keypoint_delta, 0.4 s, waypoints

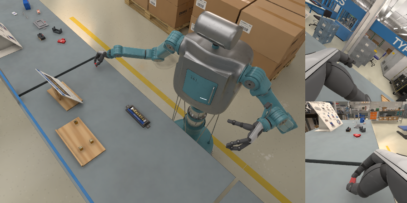R -377 1201 1274, -58 74 -34, -51 0 86, 6, tips 15 31 124, 16 60 125, 6 44 70. L 362 867 506, -95 25 21, 20 -8 98, 96, tips 15 12 123, 21 -106 124, 4 -106 125. Base. Camera 1251, 3 79 61, 100 -3 0

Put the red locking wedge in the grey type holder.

R491470443523495472520495456t501507498i501493498m500500496 L500500500 B500500500
